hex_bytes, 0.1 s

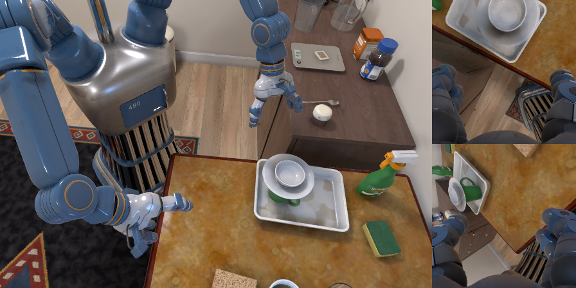R -75 595 225, 63 76 16, -71 65 -27, 87, tips 0 -55 116, 15 54 118, -16 54 117. L 196 572 526, 21 92 -34, -90 4 -44, 112, tips 0 68 116, 15 -67 118, -16 -67 118. Camera 1568, 5 81 58, 100 -6 0

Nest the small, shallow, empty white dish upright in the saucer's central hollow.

8008008008008008003D18008008008008008008008008007CC7F97D4800800800062800800800800800800800800800
